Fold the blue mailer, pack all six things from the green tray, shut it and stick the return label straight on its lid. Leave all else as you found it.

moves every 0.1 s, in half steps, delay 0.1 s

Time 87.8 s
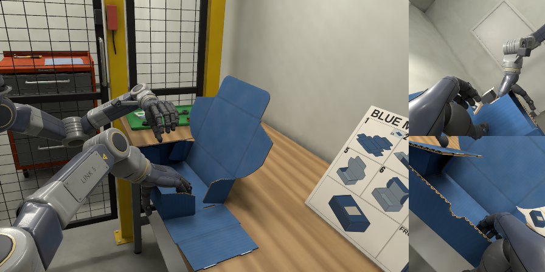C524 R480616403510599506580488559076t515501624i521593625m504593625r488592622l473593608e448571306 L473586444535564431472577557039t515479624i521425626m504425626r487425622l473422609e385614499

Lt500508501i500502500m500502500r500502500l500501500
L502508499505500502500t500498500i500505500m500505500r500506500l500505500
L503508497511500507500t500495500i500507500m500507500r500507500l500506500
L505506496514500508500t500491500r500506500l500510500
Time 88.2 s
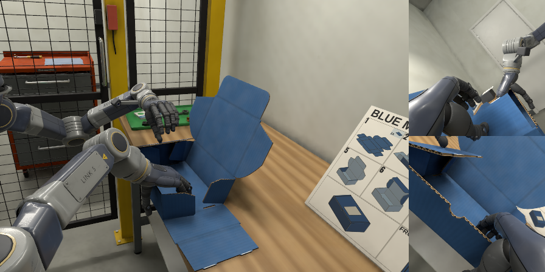C524 R480616403510599506580488558076t515501624i521593625m504592625r488592622l473593608e448571306 L473587444534566433471575559035t515478624i521428626m504428626r487428622l473425609e386613500

Rt501500500 L504504494514498508500t500495500i500507500m500507500r500506500l500506500
L503504492516498509500t500491500i500506500r500506500l500505500
L503506492516500509500t500497500i500506500m500506500r500506500l500505500
Rm500498502 L505506492521500511500t500497500i500506500m500506500r500506500l500505500
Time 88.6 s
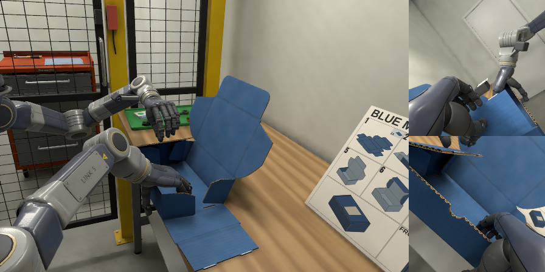C524 R480616403510599506580488558076t515501624i521593625m504592625r488592622l473593608e448571306 L473588444530575442466566567019t515470624i521436626m504436626r487436622l473433609e387607502

L505506492529500515500t500497500i500504500m500504500r500503500l500504500
Rm500498503 L505506490532500516500t500495499i500504499m500502499e522434513
L505506490532500516500t501487496i500507497m500503498l500501500e522434509
Rt499500501 L502506495532500516500t501490497i500504498m500501499e523434504
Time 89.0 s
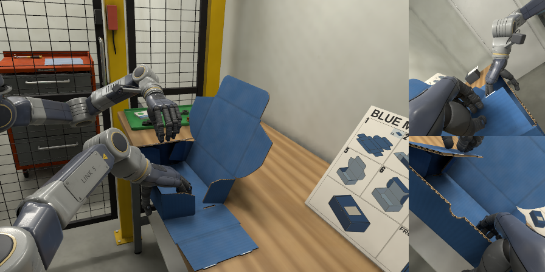C524 R480616403510599506580488559076t516501624i521593625m504592625r488592622l473593608e448571306 L474589443521588459460547579010t515466624i521442625m504441625r487440622l473437609e391596505

L501506502532500516500t500498499i500499500m500499500r500498500l500499500
L495506510526500513500t499517503i500485502m500491501r500491500l500491500
Rt500501500 L493506515519500510500t499515503i500490502m500496501r500497500l500494500
R502524499490502514500 L491510521t499515502i500486501m500489501r500491500l500491500
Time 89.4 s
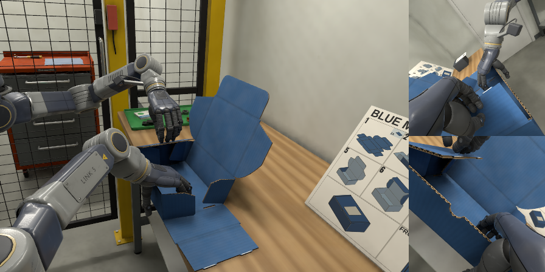C524 R480616403510599507580488559076t515501625i521593625m504592625r488592622l473593608e448571306 L473590444511597478457525587014t515467623i521438625m504437625r487435622l473433609e396583505

R505520502488504519500t500501499 L489516521497498499500t500506501i500488501l500496500
R505520502490504519500 L491520521486498492500t500508500i500487500m500490500r500491500l500492500
Rm500501502 L495522515479500489500t500504500i500490500r500497500l500498500
Rm500503502 L497524510474500487500t500507500i500491499m500494500r500493500l500493500e467562504
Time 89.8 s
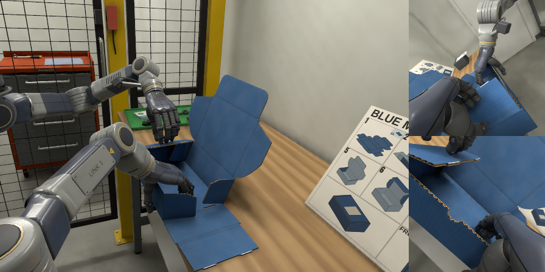C524 R481615404506600504581493558074t515502624i521593625m504588626r488592622l473593608e449570308 L471592448514595473457530585038t515478625i521422625m504427625r487427622l473425609e393586506

R497524497m500504502e504496509 L498524507471500485500t500512500i500485499m500488500r500488500l500490500
R494520496t500492500i500507500m500513502r500507500l499507497 L500520504479500489500i500486499m500487501
R492514495t500491500m500515502 Lt500509500i500497500m500487501
R491484493t500491500i500505500m501516502 Lt500503500i500505501m500489502l500496500
